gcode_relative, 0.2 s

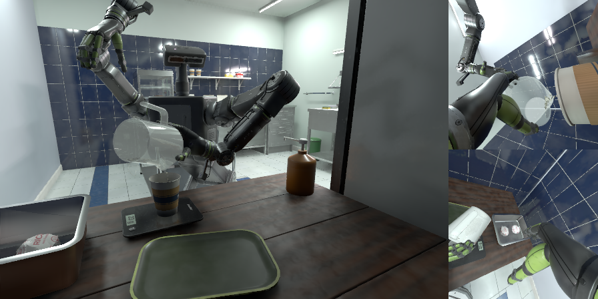R 454 10 1172, 0 0 -100, 100 0 0, 96, tips 15 -12 123, 21 106 124, 4 106 125, -13 107 122, -28 104 102. L 464 185 949, 99 -6 11, 11 89 -45, 96, tips 16 9 122, 21 -118 116, 4 -115 120, -12 -111 119, -28 -109 99. Camera 1011 562 1087, -92 -33 -22, -34 94 0

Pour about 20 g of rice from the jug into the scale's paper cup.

T2 G91 G1 X0.0 Y-0.9 Z-0.4
T2 M100 (ring) -0.1 -2.0 0.2
